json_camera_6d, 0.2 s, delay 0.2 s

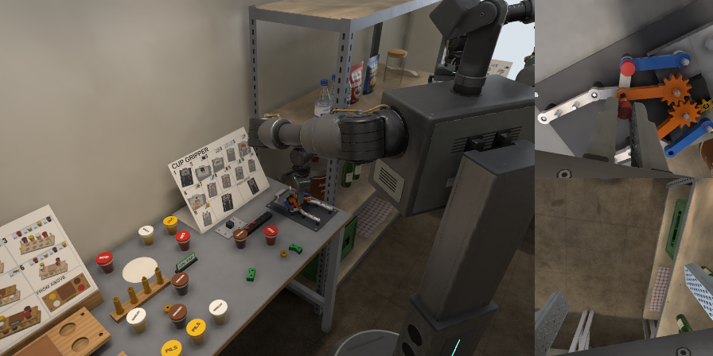R 643 -283 1330, 2 83 55, -94 -17 29, 110. L 133 86 1503, 1 84 55, -18 -54 82, 13. Base. Camera 983, -1 -83 -55
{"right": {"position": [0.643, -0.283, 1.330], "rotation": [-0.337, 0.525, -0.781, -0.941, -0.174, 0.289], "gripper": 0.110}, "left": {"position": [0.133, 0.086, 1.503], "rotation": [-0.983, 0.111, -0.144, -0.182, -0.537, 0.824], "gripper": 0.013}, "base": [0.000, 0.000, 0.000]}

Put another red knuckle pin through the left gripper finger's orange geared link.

{"right": {"position": [0.643, -0.283, 1.329], "rotation": [-0.337, 0.526, -0.781, -0.941, -0.174, 0.289], "gripper": 0.110}, "left": {"position": [0.133, 0.090, 1.505], "rotation": [-0.983, 0.113, -0.144, -0.182, -0.541, 0.821], "gripper": 0.007}, "base": [0.000, 0.000, 0.000]}
